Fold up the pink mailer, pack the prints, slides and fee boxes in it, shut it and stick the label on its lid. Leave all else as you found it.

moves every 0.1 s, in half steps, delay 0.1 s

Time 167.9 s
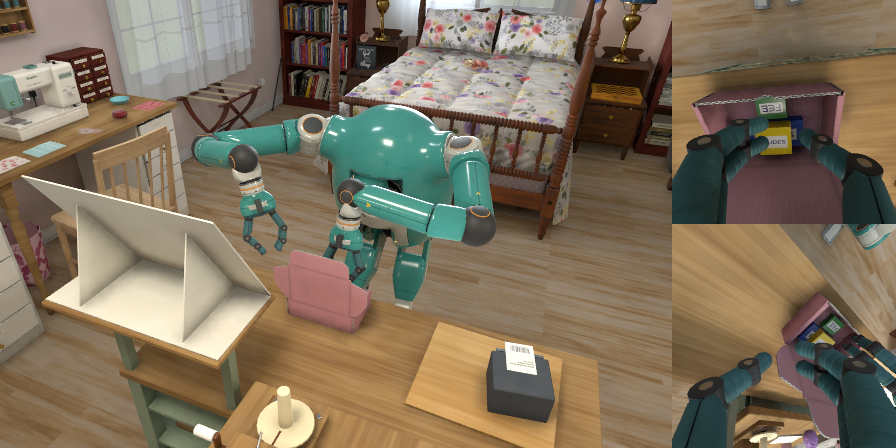C532 R457680514525593473592485536024t500479645i512520646m488520647e405645592 L506697507490599488582501443030t500524646i512476647m488477647e582647488

R494494481479466493500e496508516 L545466474485542510500t500494499i500505499m500505499
R495494479479466493500 L543466471486540513500t500500501i500502500m500501500
R494496481477466492500 L540468467490540515500t500498499i500503499m500503499
R494498481477466492500 L538470463492542516500t500501501i500500501m500499501
R493496478479468493500 L535470460493542517500
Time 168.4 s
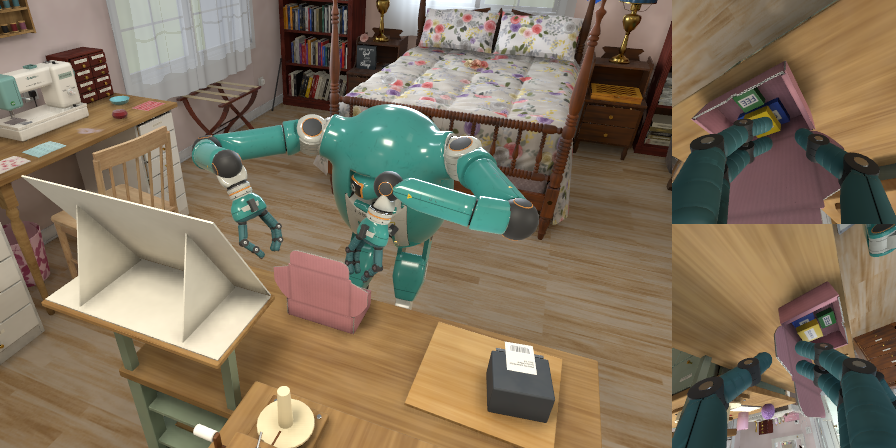C532 R456679509542584465574490566024t500479645i512520646m488520647e404649596 L517688499471594483554501416023t500520645i512480646m488481646e605643489

R497498480480468494500 L534468457492540519500
R503504481482474495500 L533470454494540520500t500501500
R511512483487482495500 L533470456494542520500
R520522484493490496500 L526474455494542520500
R525528486496494498500 L518480458495542518500
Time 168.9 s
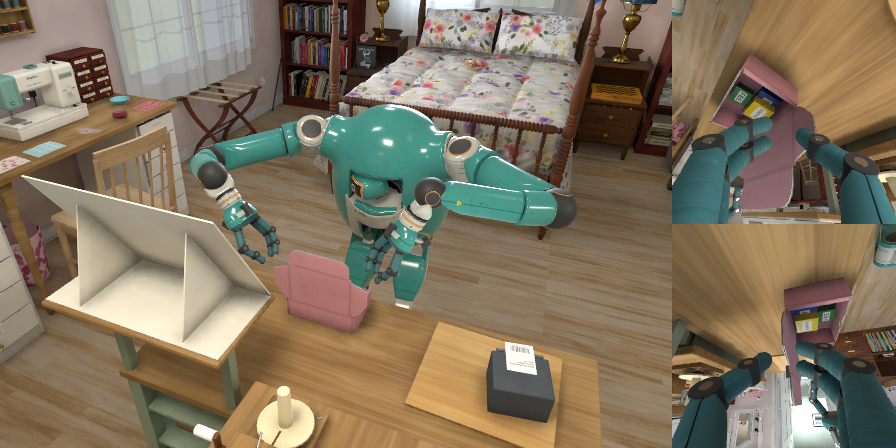C532 R457680503557575465553499585024t500479645i512520646m488520647e406657593 L526678486448585495514502401025t500521645i512480647m488480647e631640498

R524528488 L507488458497542519500
R521524491 L494498460498540517500e493520496
R515518492 L481508467499536515500
R511512497 L473516479501530512500
R505506498 L471524491501520507500
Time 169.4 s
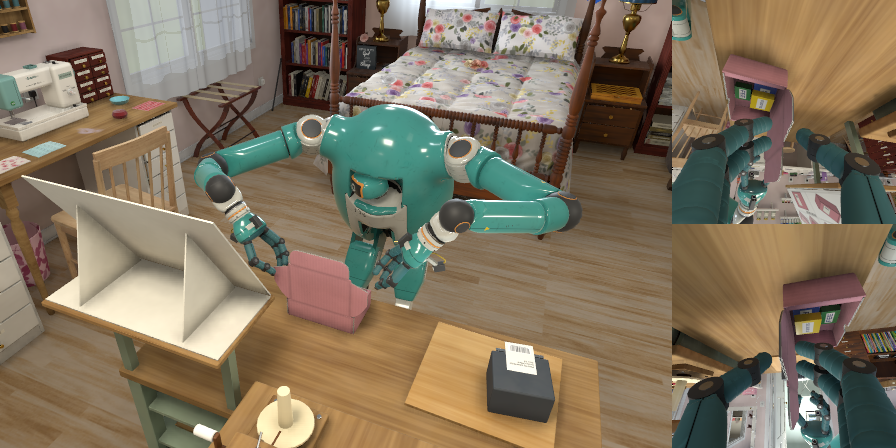C532 R463686501558574465552500585024t500479645i512520646m488520647e407660590 L525677477437577513481501402025t500521645i512480647m488480647e630645498

L470530502500510504500
L472530510499504502500
L476528512
L482520508
L488514505
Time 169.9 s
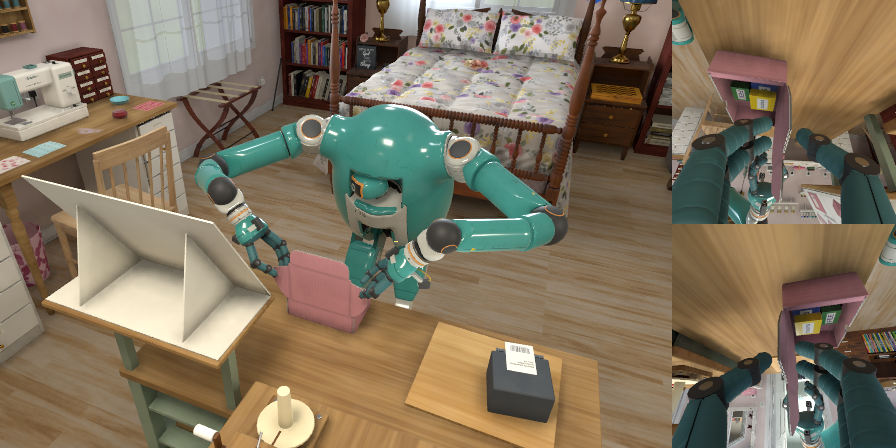C532 R464687501557574465552500585024t500479645i512520646m488520647e408661590 L518684478436574520470500404025t500521645i512480647m488480647e623652495

hold
hold
hold
hold
Rt500504500i500496500m500495499 Lt500496500i500505500m500505500
Ri500495500m500494499 Lt500495500m500506500
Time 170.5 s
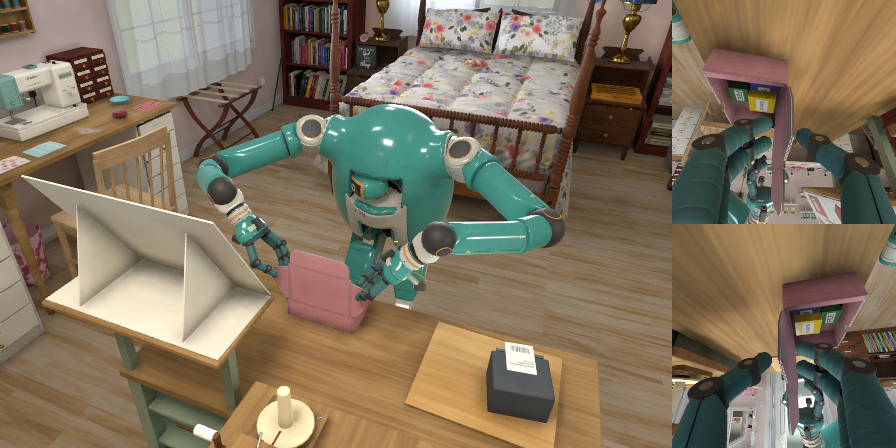C532 R464687501557574465552500585023t500479645i512519647m488519647e408661590 L516686479436574520471500404024t500521645i512481647m488480647e623653495

Rt500504500m500494500 Li500506500m500506500
Rt500504500i500495500m500495500 Lt500495500i500506500m500506500
Rt500504500i500495500m500496500 Lt500495500i500506500m500506500
Rt500504500i500495500m500495500 Lt500495500i500506499m500506499
Rt500504500i500495500m500495500 Lt500495500i500506499m500506499
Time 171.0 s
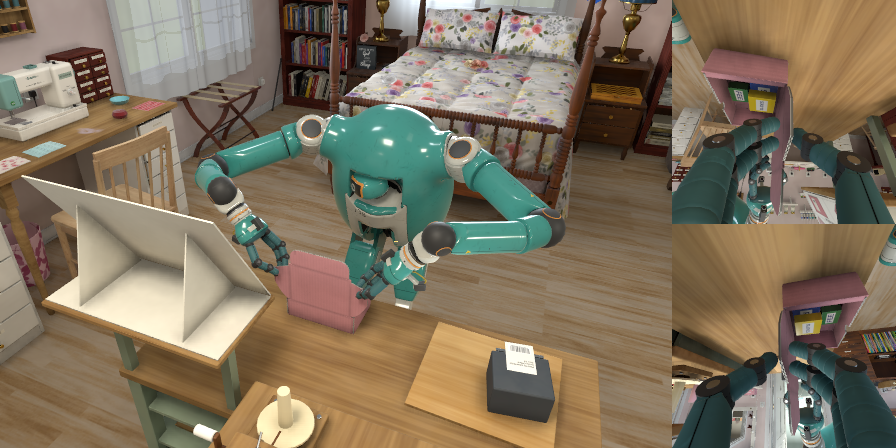C532 R464687501557574465552500585008t500486645i512512647m488511647e408661590 L516685478436574520471500404007t500513645i512489647m488490647e623653495

Rt500504500i500495500m500495500 Lt500501500i500505500m500506500
Rt500504500i500495500m500495500 Lt500502500i500504500m500505500
Rt500504500i500495500m500498500 Lt500497499i500500499m500501499
Rt500502499i500499499m500498499 Lt500493498i500501499m500502498
Rt500505497i500497498m500496497 Lt500490496i500503498m500504497
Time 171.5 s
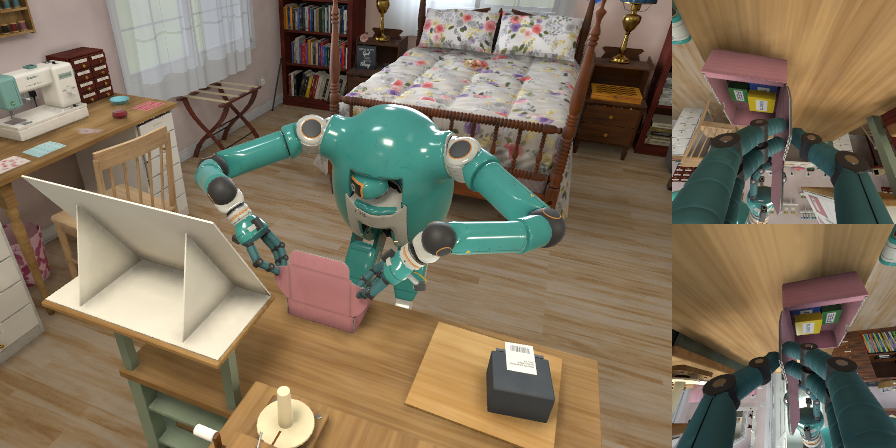C532 R464687501557574465552500585001t500489646i512506647m488508647e408661590 L516685479436574520471500404002t500512645i512494646m488494647e623653495

Rt500508496i500495497m500493496 Li500504498m500506497
Rm500493497 Lt500493497i500505498m500507497
hold
L501500498
R500500500500502500500
L503500499
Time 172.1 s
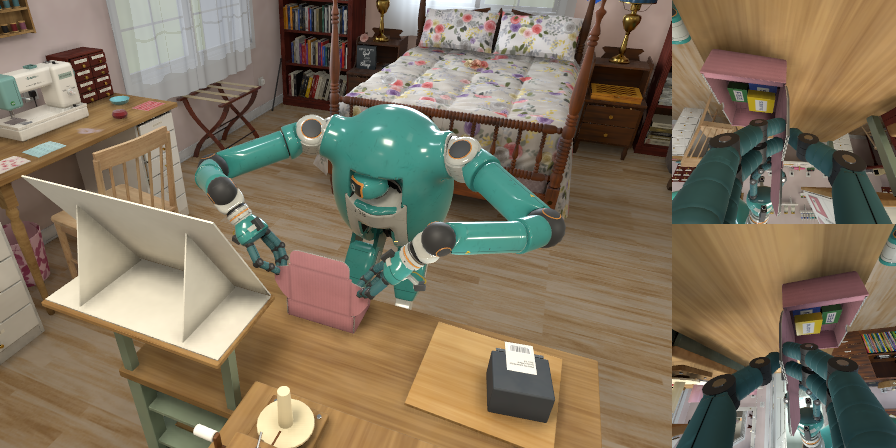C532 R464687501557574465552500585000t500490645i512506646m488507646e408661590 L516686478436574520471500404000t500510645i512494646m488493646e622653495

R499502502
L504498497
R501502503500504500500 L503498499500498500500
R503502506500514500500 L505498503500488500500
R506502510502522501500 L507500508500478500500
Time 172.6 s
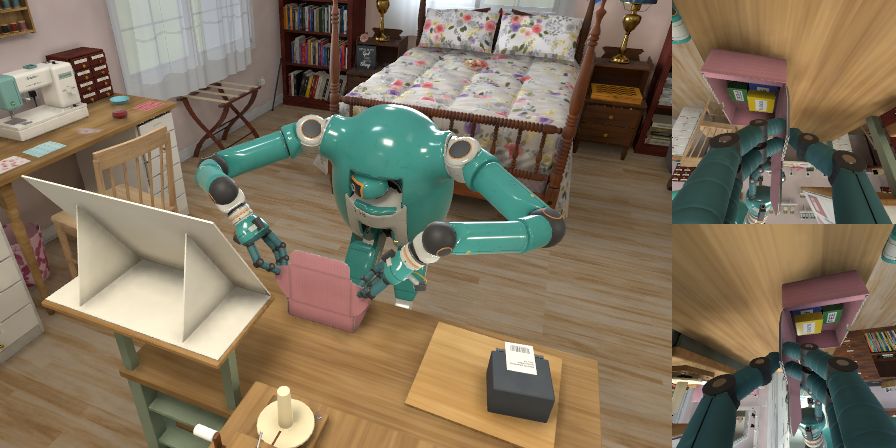C532 R464687501556574462557500582000t500490645i512506646m488507646e407660592 L516685479435574517474500403000t500510645i512494646m488493646e624652495

R509502514502530501500 L506500514500468500500
R512502516500538500500 L504500518500460500500e530472512
R515500515501542498500e489480524 L500498521500456500500
R518502514501544498500 L497498523500456500500
R521502511501544498500 L494498524500456500500
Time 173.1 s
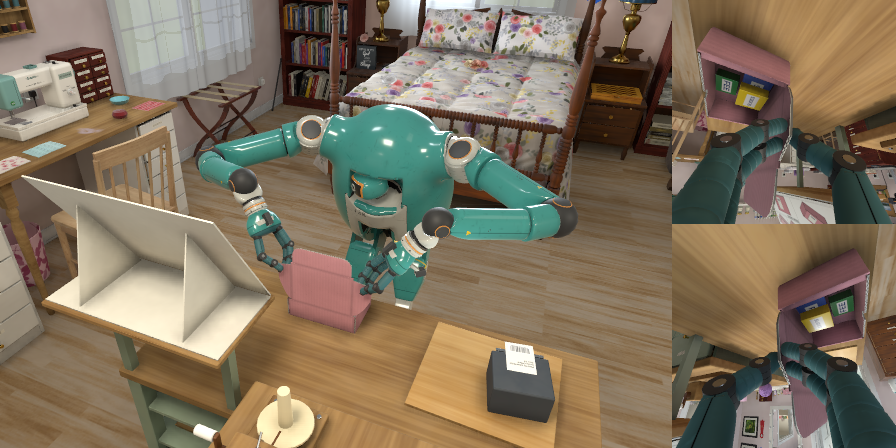C532 R466687504541574447579500561000t500490645i512505646m488508646e405657597 L517686482434575496506500400000t500511645i512496645m488493646e630647498

R523502508501542498500 L490500522502456501500
R525502504503540499500 L485498519501458503500
R525502500501536498500 L483498518501462503500
R519502499501528498500 L485500515499472502500t500491497m500504499
R514502499500518500500m500497499 L487500511500482500500
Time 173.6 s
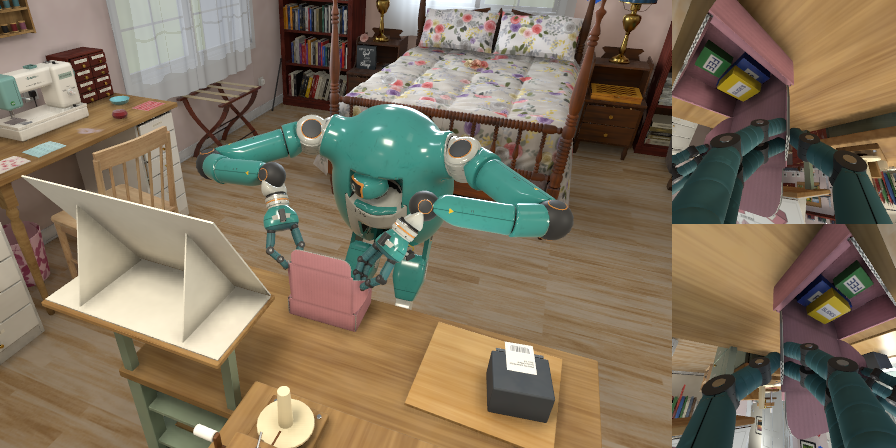C532 R471687505518574436596500527000t500490645i512506646m488505646e406658594 L516686486440574471543500410000t500511645i512495645m488496645e626648496

R511502497500510500500 L490498506502490501500
hold
R504504497 Li500506497m500501499
hold
Rt500506497i500496498m500498499 L495502504t500493497i500504498
R507502499504502500500t500502500i500498500m500499500 L495502509502496496500t500498499i500502499m500501500
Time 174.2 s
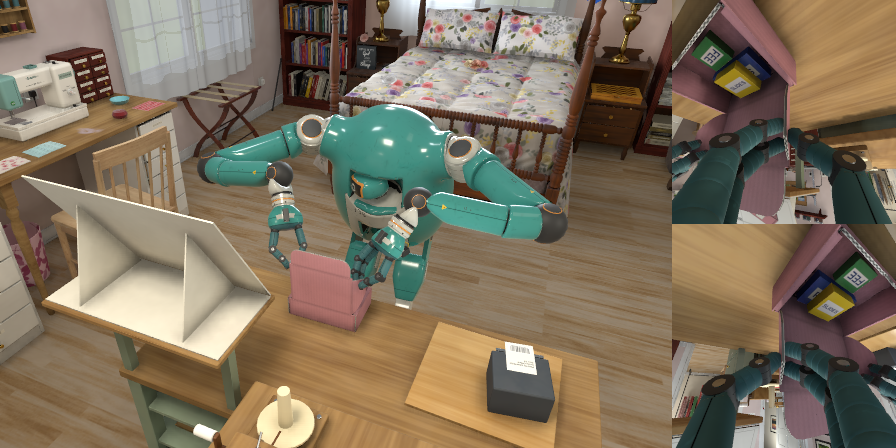C532 R471687505513574434598500520000t500490645i512507646m488505646e407660590 L515685487442574467550500413000t500511645i512494646m488496646e623649495

R512502502509508500500t500499500i500501500m500501500 L493500512506490494500t500501500i500499500m500499500
R518502500518516500500t500498500i500502500m500502500 L490500519509480487500t500502500i500498500m500498500
R526500498524522502500t500497500i500504500m500504500 L485500524514470482500t500502500i500496500m500496500
R531498494527528501500t500497500i500505500m500505500 L476500523518466480500t500502499i500495500m500495500
R533500488527532501500t500489499i500513500m500515500 L472500519519466481500t500509499i500487501m500485501
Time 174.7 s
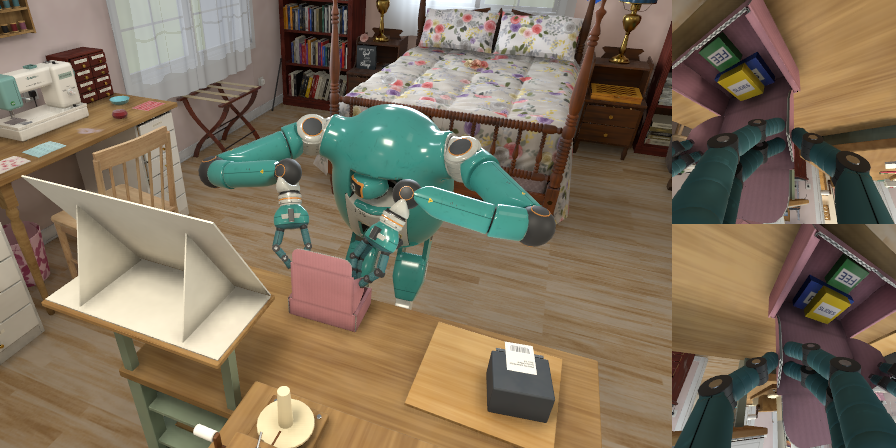C532 R474687506505581442600499508005t500486645i512509646m488507646e411659580 L514685490454581464563501422007t500516647i512492646m488494645e612649491

R531500485525530500500t500484499i500515500m500517501 L467500514518468483500t500514498i500484501m500482501
R529500484522524498500t500484499i500513500 L468500510516474486500t500513498
R523500487516516500500t500489499 L475502509512484490500i500492500
R516500491509508500500m500504500e520484472 L483500507507492495500m500496500
R506498501503498499500t500500499m500502500e497478496 L497498505503502499500t500497499
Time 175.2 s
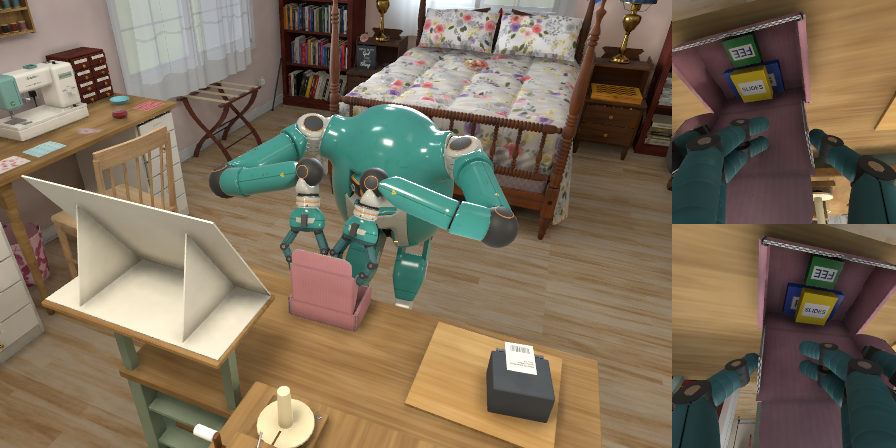C532 R481686503492591460598500482044t500464645i512525646m488524647e424656561 L507685493476591467581500442044t500536645i512475647m488476646e590648488

R498492512498488499500t500503500e480480516 L509492509499512502500t500495499
R485484528493476501500t500506501m500503500e462484541 L531484510496526503500t500494499m500496500
R469478540490464502500t500507501 L551480507494536503500t500493500m500499500
R459478542489458499500t500507501 L556480501492542507500t500493500
R454482535489456499500t500506500e444504597 L555484495494544508500t500495501
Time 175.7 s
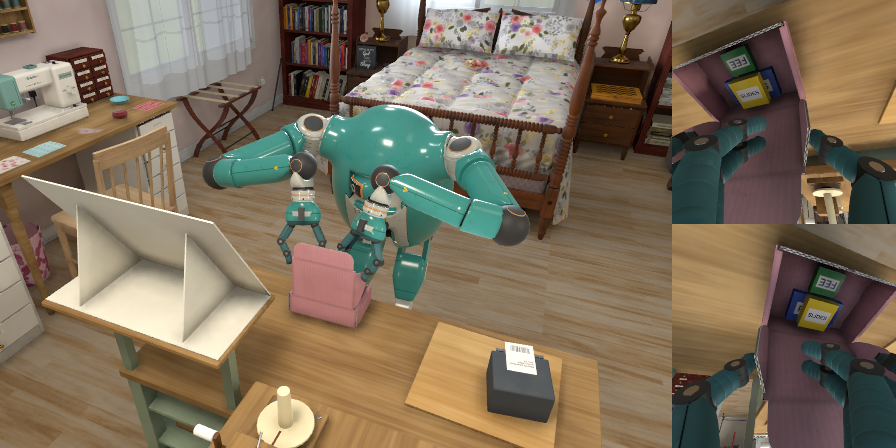C532 R478683508500590456600499498042t500467645i512526646m488526647e416652570 L513682495468590469571500429041t500532644i512474646m488473646e601647488

R454488523488454498500t500504500 L550488486495546509500
R457494513488454498500 L543494480495546509500
R456500506490454497500 L537500474497546510500
R456502501488454496500 L531504471496548512500
R458506493489454494500 L525508466496548512500
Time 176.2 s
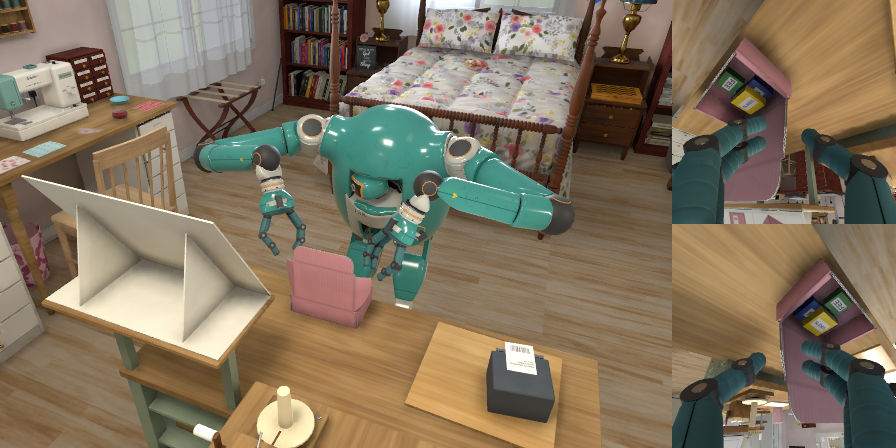C532 R467681514523585452591499541037t500472645i512526646m488527647e405652595 L526680491450585483535501406036t500527645i512474646m488474646e629644497

R460512485489454494500 L518514462497546510500
R465518477489454494500 L508520459499546511500
R473524470490456493500 L497524460501546512500
R485526460492458494500 L484526462499544511500
R494526456494460494500 L474526468500538509500
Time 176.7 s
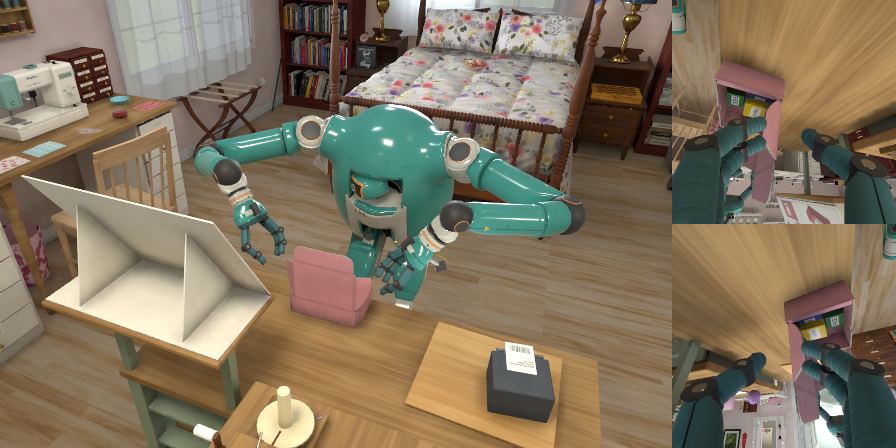C532 R457685509550577461563498578037t500473645i512526646m488527647e405659598 L528684480437577510487502401036t500527645i512474646m488474646e633652500

R501520464496470495500 L475520475501530507500
R503514477496482498500 L482514483500520504500
R501508489498492499500
L497502501
L500500500498500499500
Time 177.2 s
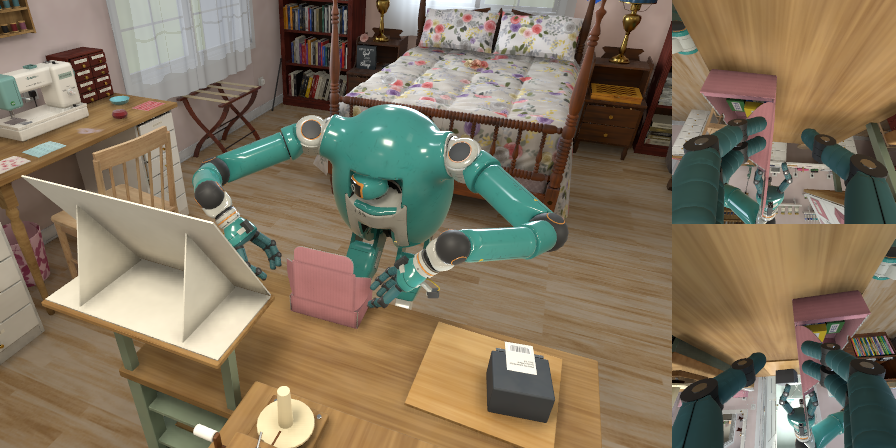C532 R457689502560574471545498589037t500473645i512526646m488527647e408664590 L523688476437574522468501405036t500527645i512474646m488474646e626657497

R500500500499500502500
R500500500t500504500i500497500m500496500 Lt500497500i500504500m500504500
R499496506497504501500t500505500i500496500m500495500 L506498506500496500500t500496500i500505500
R497494514497508501500t500505500i500496500m500495500 L514496512497490501500t500496500m500504500
R497492530497514501500t500501500i500499500m500499500 L524492522496480503500t500499500i500501500m500501500e550476525
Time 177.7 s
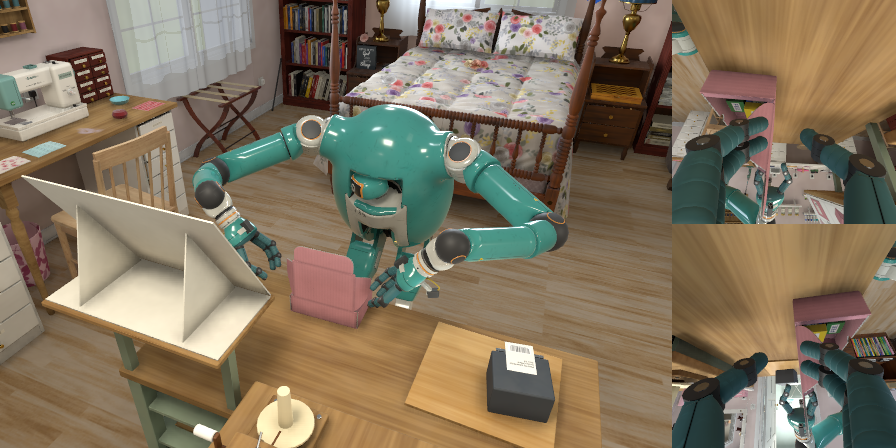C532 R457688503559574468547500588030t500476645i512523646m488523647e407663593 L524688477437575521470500405030t500524645i512478646m488477646e629656498

R503490540497522501500t500503499i500498500m500497499 L529488531496472503500t500496499i500503499m500503499e564462532
R512488545497530501500t500501500i500498500m500498500 L525488543496468503500t500499500i500501500m500501500e557460533
R522490544498534499500t500503500i500499500 L514490550499466502500t500497499i500503499m500503499
R532490533499536497500t500505498i500497499m500496499 L498488546499464502500t500500501i500500501m500501501
R542494520499536497500t500500501i500499500m500499500 L483492541502464501500t500499500i500501500m500501500
